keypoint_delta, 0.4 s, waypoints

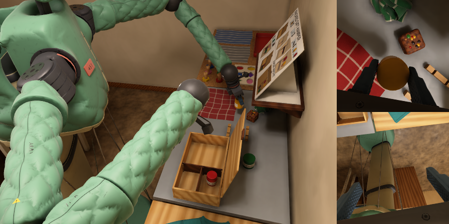R -66 631 591, -42 90 8, -16 1 -99, 110. L 309 999 1222, 33 94 7, 19 1 -98, 49. Base. Camera 1129, -6 65 76, 100 10 0

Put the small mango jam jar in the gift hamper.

R500500500 L423481368506499524483500508 B500500500
